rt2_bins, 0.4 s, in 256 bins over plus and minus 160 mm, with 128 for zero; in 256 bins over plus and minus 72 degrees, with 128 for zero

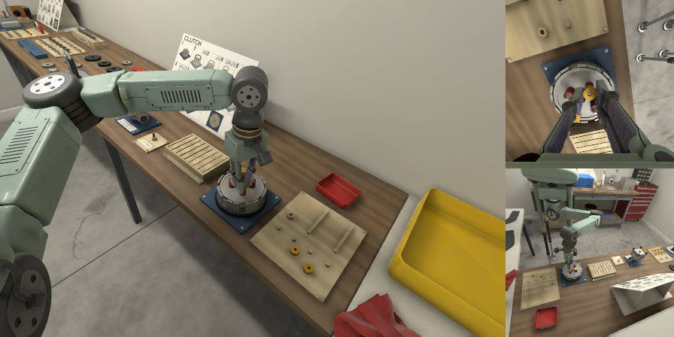R 676 90 105, 0 0 -100, -99 13 0, 20. Base. Camera 378 -246 547, 52 54 -66, 76 -64 8

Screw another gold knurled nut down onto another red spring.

0 127 128 128 128 127 44 191 128 128 128
